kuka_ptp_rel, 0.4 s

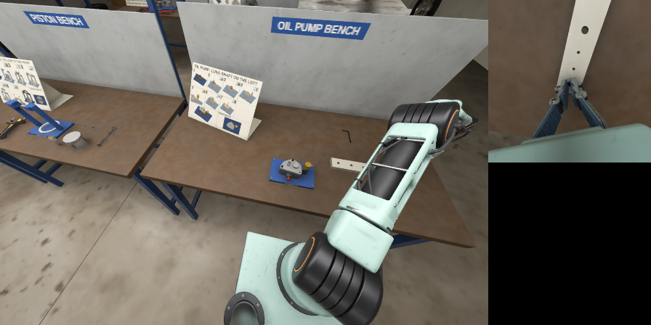R joints 24 67 -35 55 36 66 5, 539 -423 38, 0 -1 -100, 87 50 0, 8. Torso joints 396. Base. Camera -9 151 672, 56 13 -82, 22 -98 0

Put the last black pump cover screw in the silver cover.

PTP_REL {A1 -1.42, A2 -6.79, A3 0.86, A4 3.91, A5 -3.77, A6 2.15, A7 -9.51}
GRIP(0.0)
